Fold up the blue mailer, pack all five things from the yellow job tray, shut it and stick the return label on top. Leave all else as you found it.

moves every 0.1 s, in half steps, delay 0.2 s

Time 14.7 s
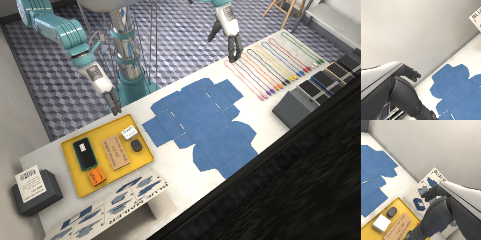C560 R452651357500600500559500419096t515488623i521606624m504606625e388621425 L547627395500600500441500581096t515512623i521394624m504394625e537600484

B516537488
B513529491
B509520493
B505511496
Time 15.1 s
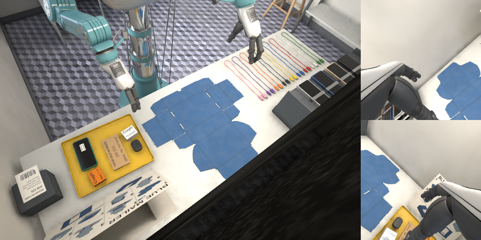C560 R466651361500600500556500417096t515488623i521606624m504606625e403621431 L562627395500600500444500583096t515512623i521394624m504394625e555600485

hold
hold
R509494501497494499500 L507510521499508498500 B500500500
R527486502495486498500 L519524546497516497500
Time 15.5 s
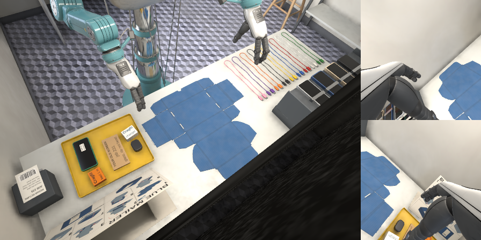C560 R467651361500600500556500417096t515488623i521606624m504606625e406621432 L563627395500600500444500583096t515512623i521394624m504394625e558600484

R546478507495476498500 L534538572494522496500
R553472508492470497500 L538542586493528494500
R552470506491468495500 L538546591495530493500
R550472505491470495500 L536544587495530493500
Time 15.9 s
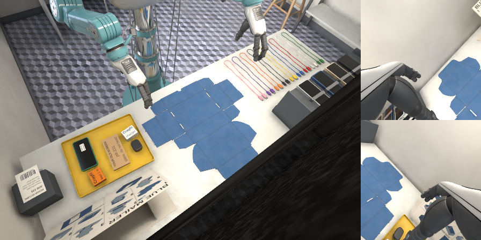C560 R476647362502600496568496426096t515488623i521606624m504606625e407620429 L569633408503600496458505591096t515512623i521394624m504394625e565605502

R541478505494476496500 L530538572496524495500
R530486505495482498500 L524526553497518497500
R516494502497490499500 L512514530
hold
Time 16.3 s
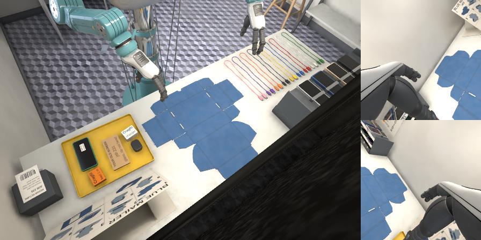C560 R484642363506599491580490440096t515488623i521606624m504606625e410618425 L576641423506599492475509596096t515512623i521394624m504394625e570604522

L500502500500500500500
hold
hold
R500498500
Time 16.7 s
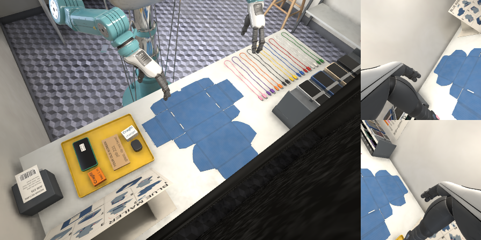C560 R485642363506599491580490441096t515488623i521606624m504606625e410618424 L576642424506599491476510597096t515512623i521394624m504394625e571604524

L500498500
Re501506497 Le506502500
hold
Re502514495 Le506510500
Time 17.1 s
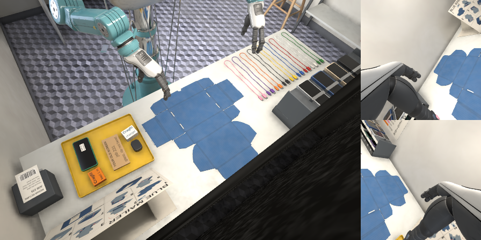C560 R485642363506599491580490441096t515488623i521606624m504606625e410618424 L576642424506599492476510597096t515512623i521394624m504394625e571604524

R500498500e503516492 Le506512498
Re503520492 Le507516497
Re502520490 Le507516497
Re504522490 Le507518497
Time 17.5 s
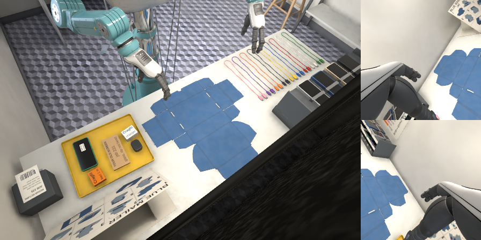C560 R485642363506599491580490441096t515488623i521606624m504606625e410621423 L576642424506599492476510597096t515512623i521394624m504394625e572606523

R500498500e505524487 Le509520496
Re505526485 L502498499e510522494
Re506528484 Le510524494
Re508530482 Le512526493
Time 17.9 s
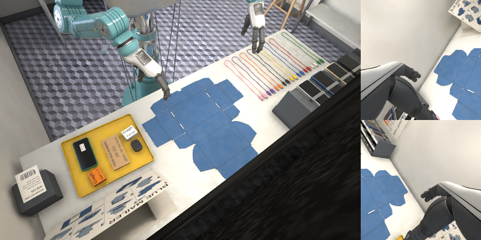C560 R485642363506599491580490441096t515488623i521606624m504606625e411626420 L576642424506599492476510597096t515512623i521394624m504394625e574610523

Re509532481 Le511528491
Re509532479 Le513530490
R500498500e510532476 Le512530488
Re512532476 Le514530488
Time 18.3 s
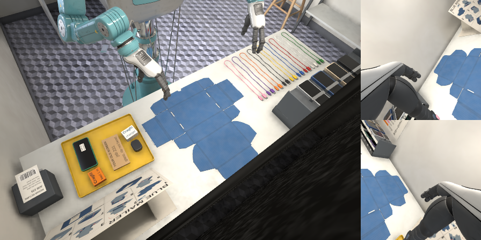C560 R485642363506599491580490441096t515488623i521606624m504606625e413633417 L576642424506599491476510597096t515512623i521394624m504394625e577616521

Re513532475 Le514530488
Re513532475 L500498500e514530486
Re515530474 Le513530484
Re515530474 Le513528484
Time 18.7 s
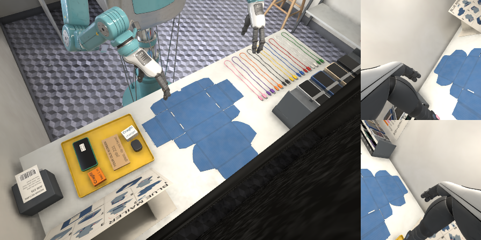C560 R485642363506599491580490441096t515488623i521606624m504606625e415640412 L576641424506599491476510597096t515512623i521394624m504394625e579623518

Re517528473 Le513528484
Re517528473 Le513528484
Re517526473 Le514528481
Re518526471 Le514528481
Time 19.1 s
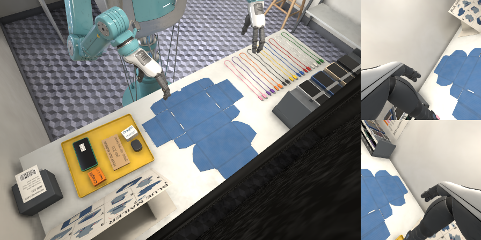C560 R485642363506599491580490441096t515488623i521606624m504606625e418646406 L576641424506599491476510597096t515512623i521394624m504394625e582629515

Re520526470 Le513528479
Re520524470 Le513528479
Re521522472 Le513526479
Re521522472 Le513524479
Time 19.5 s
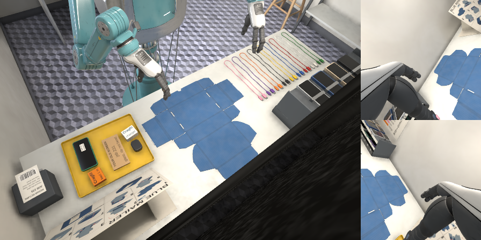C560 R485642363506599491580490441096t515488623i521606624m504606625e422652400 L576641424506599491476510597096t515512623i521394624m504394625e585634510

Re521520472 Le512524478
Re520518470 L500502500e512524478
Re515516468 Le513524475
Re503510460 Le513524475
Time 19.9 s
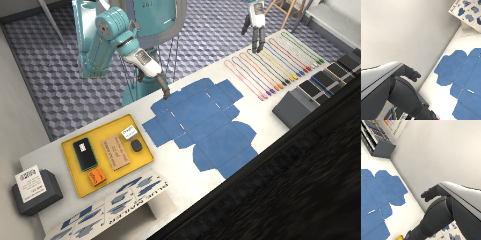C560 R485642363506599491580490441096t515488623i521606624m504606625e426656395 L576641424506599492476510597096t515512623i521394624m504394625e588639506

Re492504456 Le515524472
Re489500457 Le513522473
R500502500e487498464 Le510518476
Re489498472 Le509514481
